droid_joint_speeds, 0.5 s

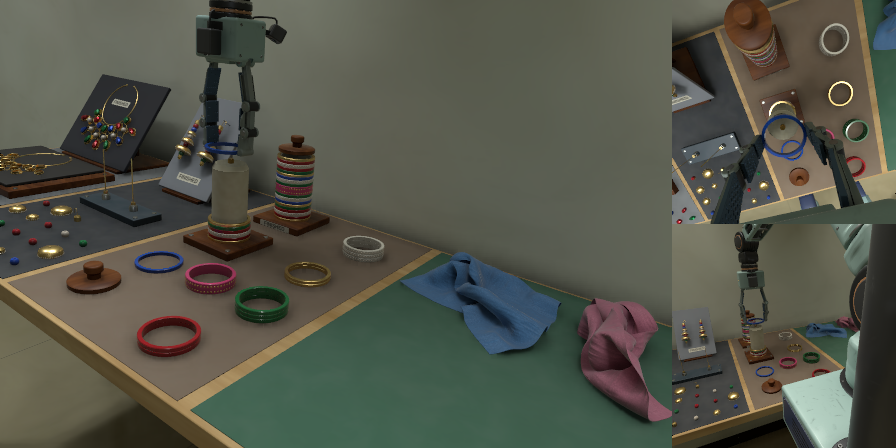R joints 4 40 22 81 -16 62 23, 592 97 187, -1 -1 -100, -4 -100 1, 71. Torso joints 375. Base. Camera 14 -524 355, 78 53 -34, 59 -80 9

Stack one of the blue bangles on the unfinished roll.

[-0.01, 0.05, -0.01, -0.06, -0.01, 0.01, -0.01, 0.52, 0.000, 0.000, 0.000, 0.000]
